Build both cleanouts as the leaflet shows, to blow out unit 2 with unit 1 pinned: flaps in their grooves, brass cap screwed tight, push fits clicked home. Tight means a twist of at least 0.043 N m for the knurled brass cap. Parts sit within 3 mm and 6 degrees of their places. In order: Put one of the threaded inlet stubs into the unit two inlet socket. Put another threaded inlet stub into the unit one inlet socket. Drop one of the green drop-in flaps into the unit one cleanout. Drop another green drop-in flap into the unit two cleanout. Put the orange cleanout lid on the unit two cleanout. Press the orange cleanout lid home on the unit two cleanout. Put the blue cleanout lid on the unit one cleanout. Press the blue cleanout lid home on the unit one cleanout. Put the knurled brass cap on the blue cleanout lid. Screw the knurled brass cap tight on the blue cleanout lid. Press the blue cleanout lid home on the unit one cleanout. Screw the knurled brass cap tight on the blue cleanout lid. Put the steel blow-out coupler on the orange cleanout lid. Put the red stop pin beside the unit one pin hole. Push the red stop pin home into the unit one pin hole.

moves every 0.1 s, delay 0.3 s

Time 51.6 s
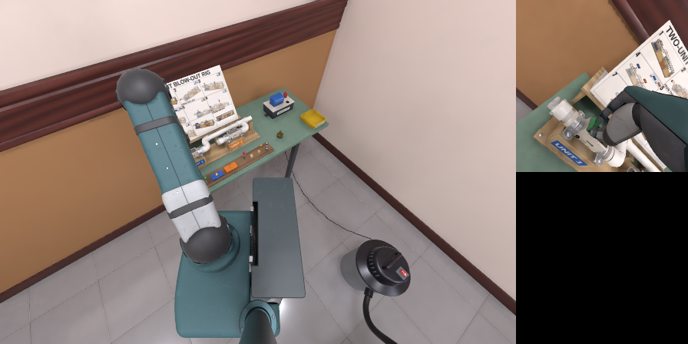C558 R406688398507599510444496583002t516534624i516557626m507544565e440559335 E410558

Rt500499500i500501500
Rt500497500i500503500
Rt500495500i500505500
hold
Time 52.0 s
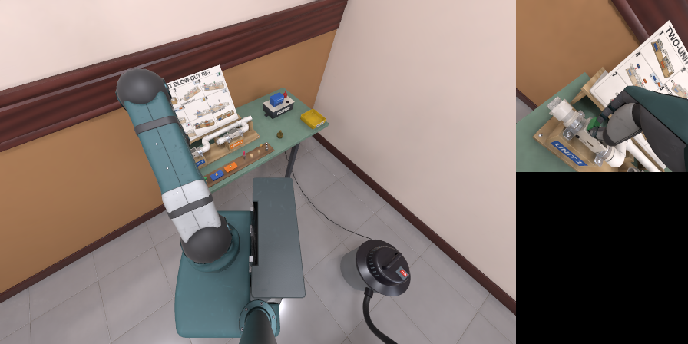C558 R406688398507599510444496583002t516534624i516557626m507544565e440558335 E410558

Rt500499500i499505500m500500502
hold
Rm500497505
Rm500498505
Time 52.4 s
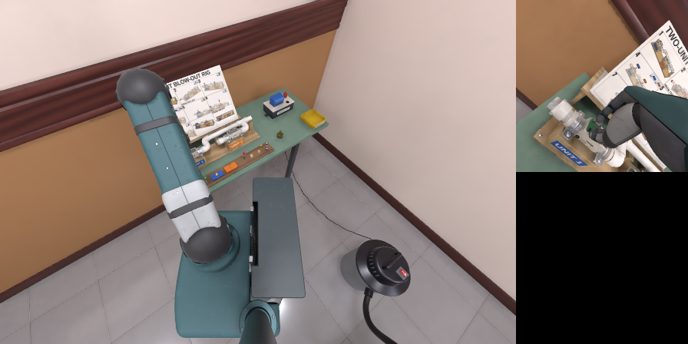C558 R406688398507599510444496583009t515529624i516562626m507544565e440558335 E410558

Ri500500499
Rm500500502
Ri500499500m500501502
R500499500
